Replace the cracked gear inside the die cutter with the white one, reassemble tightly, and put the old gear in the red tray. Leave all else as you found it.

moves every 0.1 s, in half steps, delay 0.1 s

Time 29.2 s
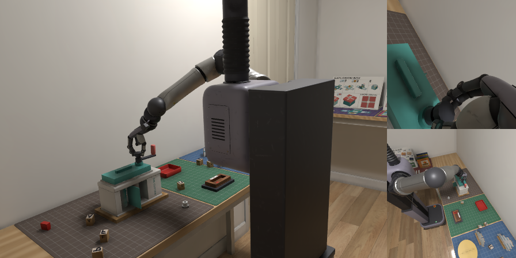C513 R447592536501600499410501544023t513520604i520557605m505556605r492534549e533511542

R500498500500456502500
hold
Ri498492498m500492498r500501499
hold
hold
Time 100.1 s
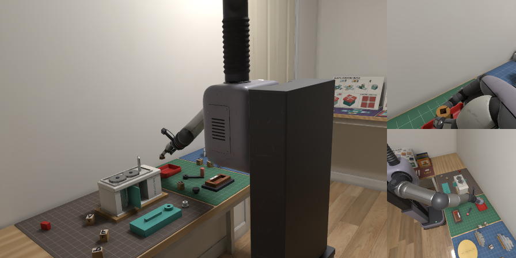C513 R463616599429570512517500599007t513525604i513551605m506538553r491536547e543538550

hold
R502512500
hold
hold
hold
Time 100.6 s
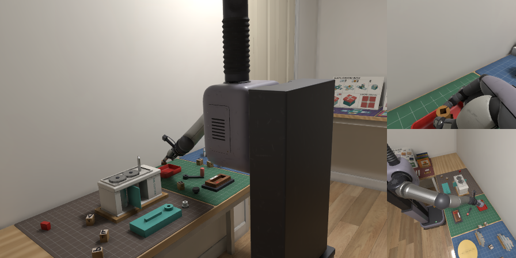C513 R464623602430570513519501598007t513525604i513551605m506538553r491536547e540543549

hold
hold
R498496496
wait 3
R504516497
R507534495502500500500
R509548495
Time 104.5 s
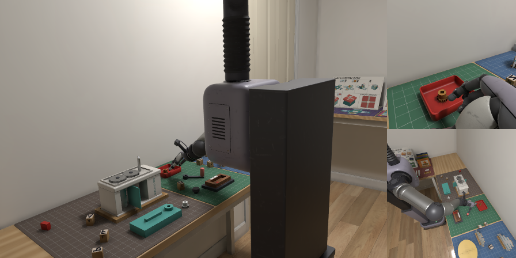C513 R475623580426567504505500600032t513509605i513570605m505537562r492534555e557542551

R559498362499474510500
R559500362499474510500
R559500362499474508500
R559500362499474508500e567522480
R559502362499472508500
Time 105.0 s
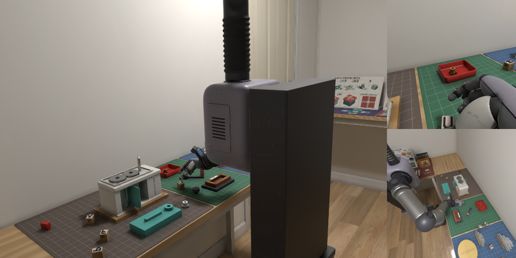C513 R487623553423563490488500599032t513509605i513570605m505537562r492534555e572544549

R559502362499472508500
R554506368499474508500
R545516375499476508500
R526528398499482506500
R506542430498488504500
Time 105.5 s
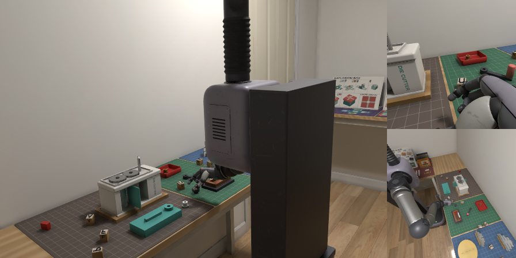C513 R498624527422559477471499596032t513509605i513570605m505537562r492534555e581548546

R493540461
R490528483
hold
hold
hold
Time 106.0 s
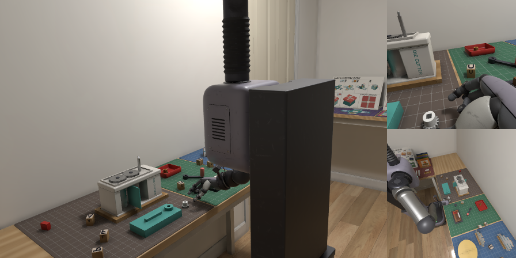C513 R497630520423557473468500595032t513509605i513570605m505537562r492534555e574554547

hold
hold
R498500500
hold
R498502500
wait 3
R487506494t500505500i500496500
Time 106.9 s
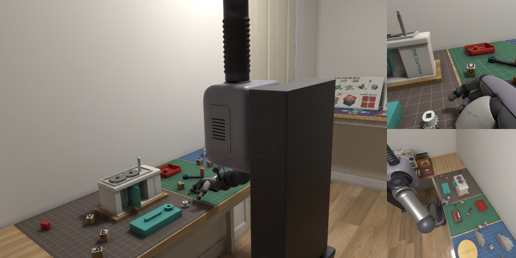C513 R497631520423557473468500595032t513509605i513570605m505537562r492534555e573554547

R477514489i500495500
R467520486t500505500
R465524486t500504500i500495500
R471520488t500504500i500495500
R479514491t500504500
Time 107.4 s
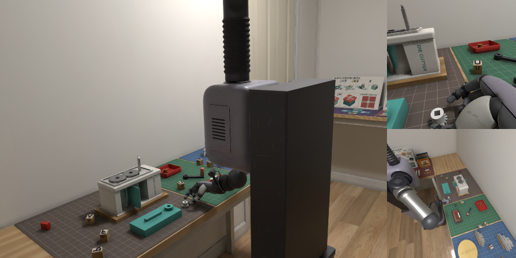C513 R492634518423557473468500595023t513515605i513564605m505537562r492534555e568557548

Rt499504500i499495500
Rt499504500i499495500
Rt500504500i500495500
Rt500505500i500494500
Rt500505500i500494500
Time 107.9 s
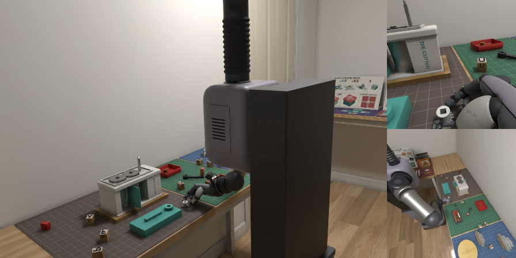C513 R491635517423557473468500595014t512520605i513557606m505537562r492534555e564559548

Rt500505500i500494500
Rt500505500i500494500
Rt500502499i500497499
Rt501507498i502492497m500500499r500500499
Rt501513496i502487495m500500497r500500497
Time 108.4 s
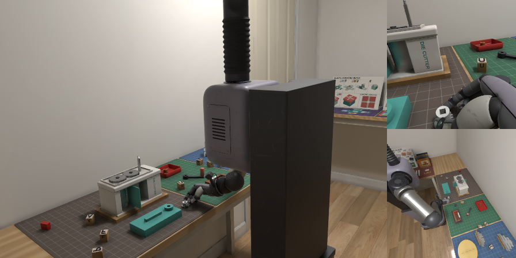C513 R491635517423557473468500595008t513524605i513552606m505537562r492534555e564559548

R498496498t501515495i502486495
R496478500t501515495
R492452501m500500497r500500498
R477424509r500500498e529454508
R458402517t502514496r500500498e527444507
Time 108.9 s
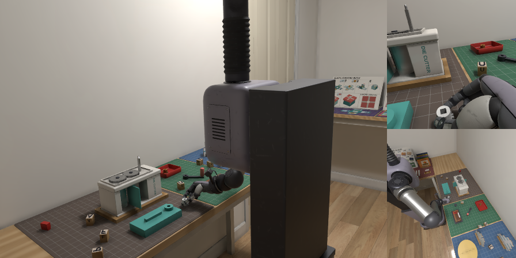C513 R490631518423558473468500595006t512525604i513551605m505537558r492534552e565558548

R438390527m500500497r500500498
R426386531
R420386533r500501498
R417386534500500502500m500500498r500501498
R417386534
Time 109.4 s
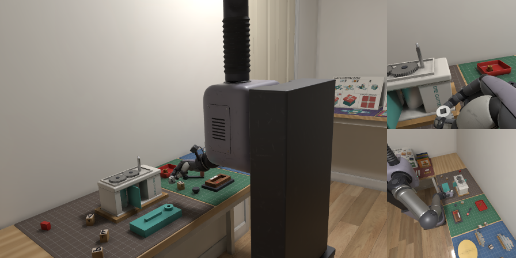C513 R478610524423558474468500595006t513525604i513551605m505537555r492534549e568546550

R415388536
R411396540500502500500m500501499r500501499
R404406543
R398422544
R400440542e438458497
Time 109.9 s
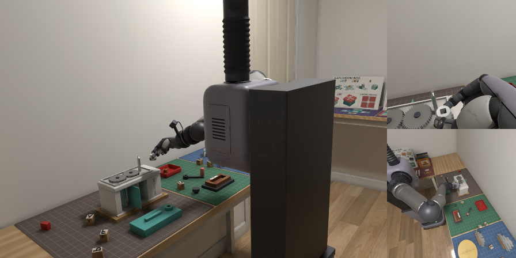C513 R461590531422557474468500595007t513525604i513551605m505538553r491536547e561532551

R422476533
R449506522
R475518509498502500500
R490514503
hold
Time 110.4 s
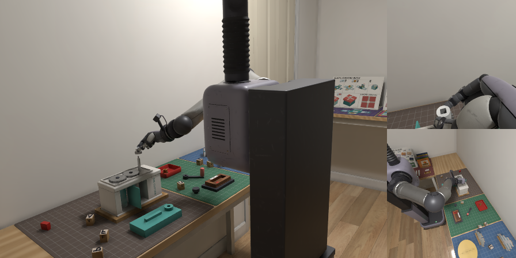C513 R448587537422557474469501595007t513525604i513551605m505538553r491536547e551528550

hold
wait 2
R498502498502502498500
R498504496502506498500
R498508496
R500510496500504498500
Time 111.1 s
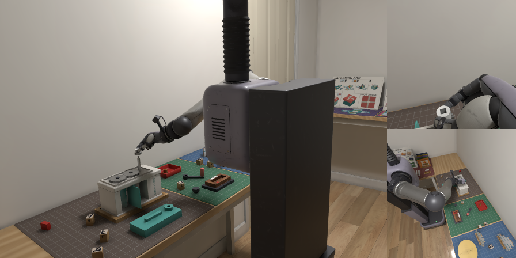C513 R448588537422558475470501595007t513525604i513551605m505538553r491536547e549528550

R500512498
R500514498
R500514498500498500500
R500512500500492500500
R500508500500494500500
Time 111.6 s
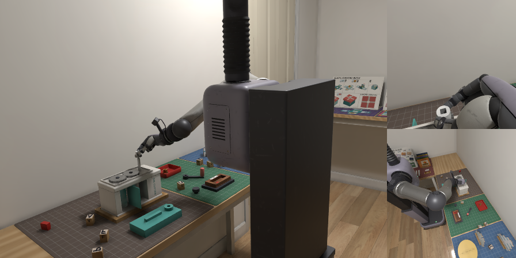C513 R448591537422558476472501596007t513525604i513551605m505538553r491536547e548530550

R498504500500502500500
R498502496500508500500
R497502494500514500500
R499502492
R501502494500500500500
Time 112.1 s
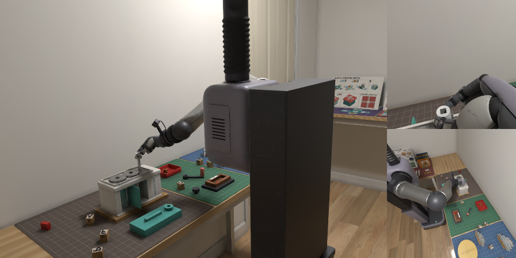C513 R448592537422558477473501596007t513525604i513551605m505538553r491536547e548531550

R502502498500494500500
R500504500
R500506500
R498510500
R498512498
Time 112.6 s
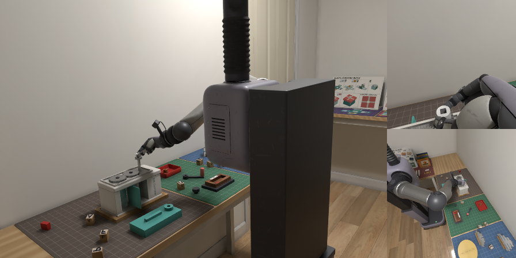C513 R448593537422558477472501596007t513525604i513551605m505538553r491536547e547531550

R498514498
R500514498
R500516498
R500516498
R498516498
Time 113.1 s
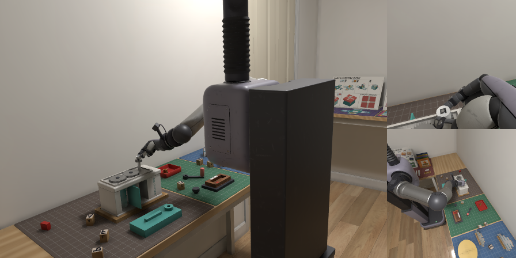C513 R448596537422558476472501596007t513525604i513551605m505538553r491536547e547533550

R498514498
R498514498
R500514498
R500516498
R500516498
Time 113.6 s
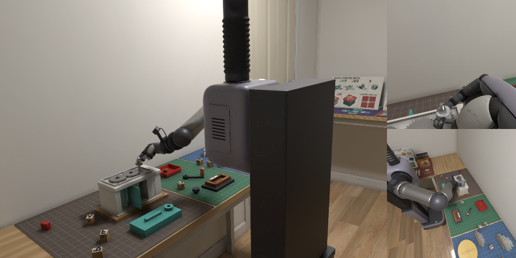C513 R448599537422558476472501596007t513525604i513551605m505538553r491536547e546535550

R498514498
R498514498
R498514498
R500516498
R500516500
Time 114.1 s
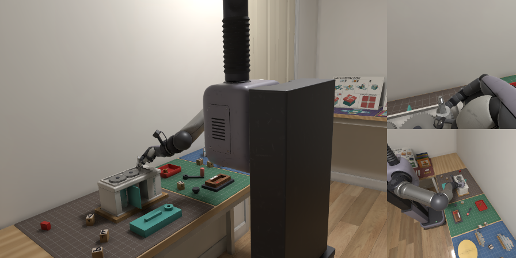C513 R448602537422558476472501596007t513525604i513551605m505538553r491536547e545537550

R500514500
R498514498
R498512498
hold
hold
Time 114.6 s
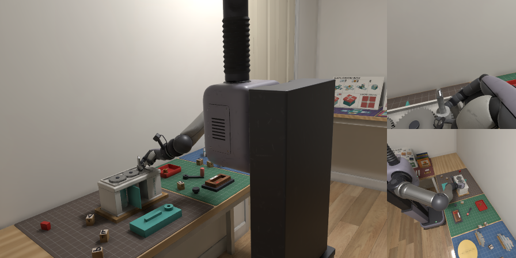C513 R448605537422558476472501596007t513525604i513551605m505538553r491536547e544539550

hold
Rt501510498i502490497
Rt500503499i500497499
Rt500499500i500501500
Rt500498500i499502500
Rt500497500i500503500
Rt500496500i500505500
Rt500493500i500509500m500500502r500499504
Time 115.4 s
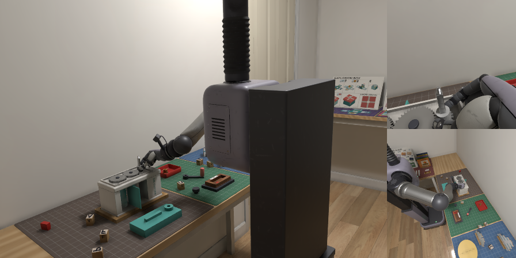C513 R448605537422558476472501596012t513522604i513554605m505538553r491536547e544539550

Rt500495500m500498504
R500498498t500497500m500498507r500499505
Rm500499506r500499505
R502496498m500500505
R512488501
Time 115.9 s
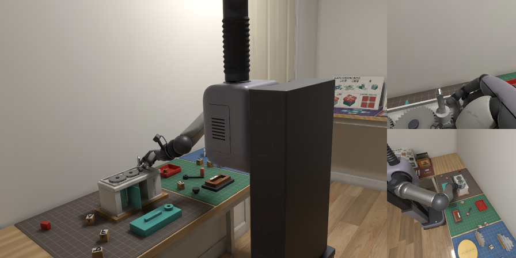C513 R448605537422558476472501596020t513516604i513562605m505536560r492534554e544539550

R526476505r500500501
R539458511
R547446512
R543440509
R536444506
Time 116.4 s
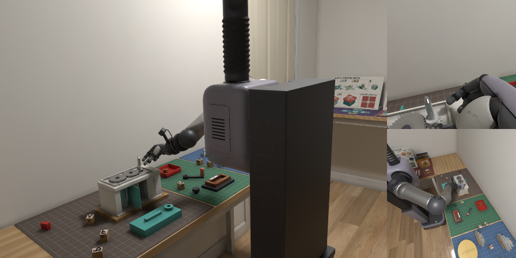C513 R454599539422558477472501596020t513516604i513562605m505536562r492534555e551535551

R522460503
Rm500500501
hold
hold
hold
hold
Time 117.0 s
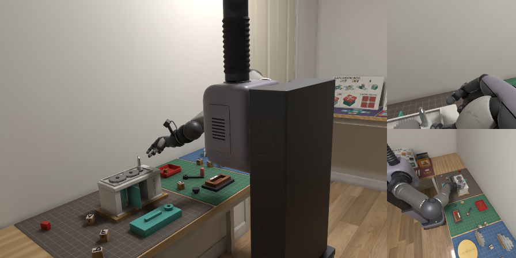C513 R458593540422558476472501596020t513516604i513562605m505536562r492534555e558531551

Rt500497501i500505501m500500504
Rt500488501i501514501m499506521
Rt500479500i503519500m498527538
Rt500477498i506521498m500548537
Rm500548522
Ri504508498m502529505
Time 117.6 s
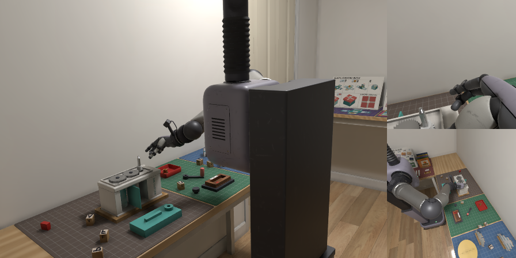C513 R458593540422558476472501596059t513498605i515581606m503558600r492534555e558531551

Rm501513499
hold
hold
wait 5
R503500490505496495500t500511501i500490501m500492500e504498500
R509504479510492487500t500516501i500484501m500487500
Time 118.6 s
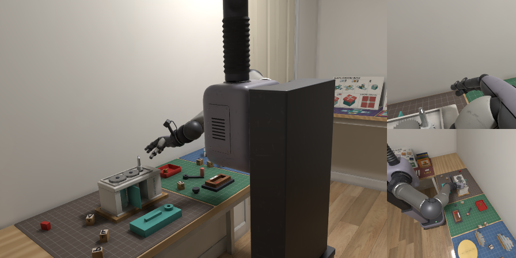C513 R458593540422558476472501596081t512490603i519589604m505590605r492534555e558531551

R514506463515486480500i501485501m500487501
R518510452517482472500t500511500i501488500m500487500
R521510444522478468500m500488500
R523512440522478464500t500507500i500495500m500490500
R526512439524476465500t500506500i500495500m500495500
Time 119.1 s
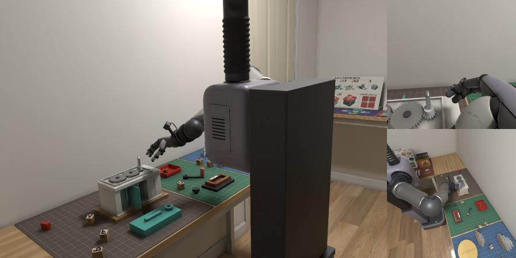C513 R461595534433570476464497593050t513508605i520570605m505571605r492534555e555527550

R526514439525476463500t500503500i500498500m501500500
R526514439525476463500t500507499i499496499m500498499r500500499
R524514438525476463500t500501500i500499500m500499500r500500501
R520518436522476464500t500506500i500496500m500495500r500500499
R515524429522476464500t500498500i500500501m500500501r500500501e417468468
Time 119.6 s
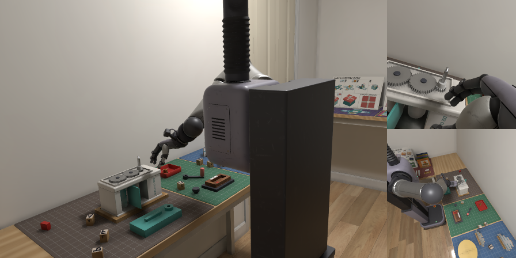C513 R466598522455587480448493585037t513515604i520565605m505565605r492534555e545517547

R508536420522476464500t500498500i500501500
R499544411525476463500
R490554402525476463500
R484562397524476465500
R482568401522478466500
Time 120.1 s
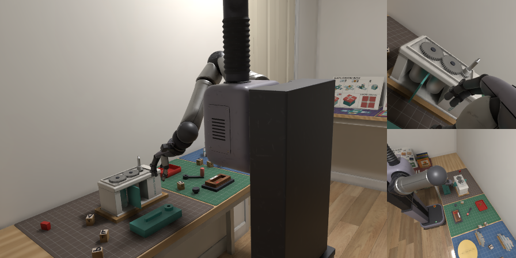C513 R469606507481598489433495574039t512514604i520565605m505565606r492534556e525513538

R484572412517482472500
R488568436513486479500
R495560461
R498540482
R501522492
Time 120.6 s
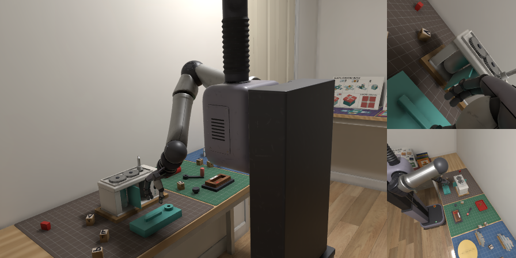C513 R466619492499600500425500566039t512514604i520565605m505565606r492534556e504520525

hold
R500502498
hold
hold
R500512500t500505500i500495500m500494499
R502526500
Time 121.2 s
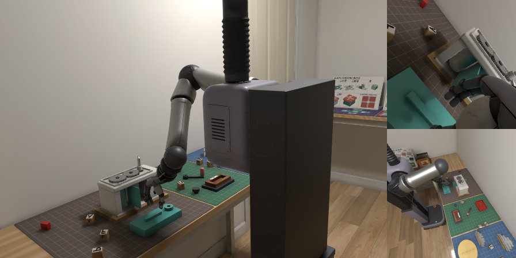C513 R466622492500600500424500565039t512514604i520565605m505565606r492534556e502523524

R502538500500502500500i500495500
R502540500t500504500i500495500m500495500
R500534502t500504500i500496500
R500524500i500495500m500496500
R500514500t500504500i500495500m500496500
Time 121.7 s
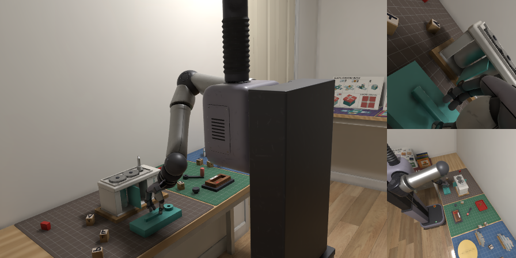C513 R466628492500600500425500566025t513520604i520558605m505557605r492534556e500528523

Rt500504500i500495500m500496500
Rt500504500i500495500m500496500
Rt500504500i500495500m500496500
Rt500504500i500495500m500496500
Rt500504500i500495500m500496500
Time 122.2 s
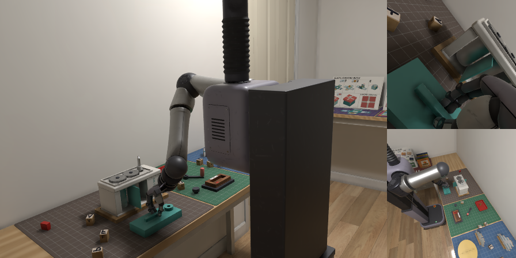C513 R466630492500600500425500566013t513525604i520551605m505552605r492534556e500529523

Rt499500500i500495500m500495500
Rt500499500i500500499m500495500
Rt500506499i499497499m500499500
Rt501514496i499496498m500498498r500500498
Rt502520493i498492497m500496496
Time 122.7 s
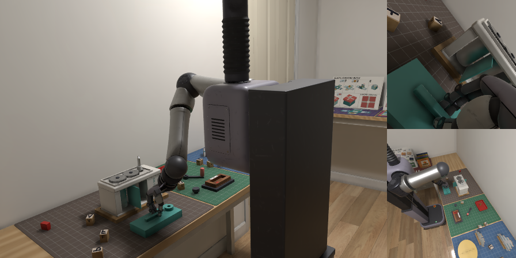C513 R466630492500600500425500566010t512525605i520547605m505547606r492534556e500529523

Ri498491496m500493496r500500497
Ri498490496
R502498498r500500498
Rr500500498e502504502
Rr500500498
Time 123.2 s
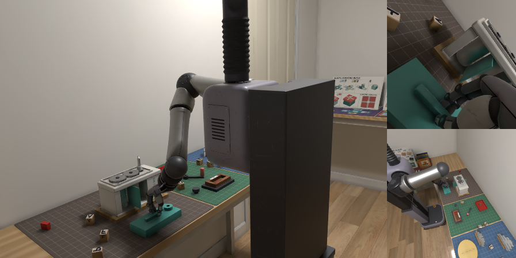C513 R466630492500600500425500566007t513528604i520547605m506548605r492534553e500529523

hold
Rm499492496r500500498
hold
hold
R500478500r500501498
R500454500
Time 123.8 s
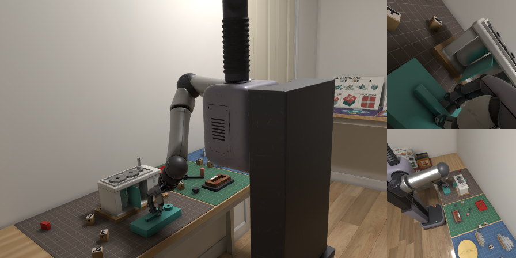C513 R467630492500600500425500566007t512528604i521547605m506548605r492534549e500530523

R495422505
R489400511e537420512
R477386521t503517494r500501499e550408516
R468380530e559408515
R459378537e565410512
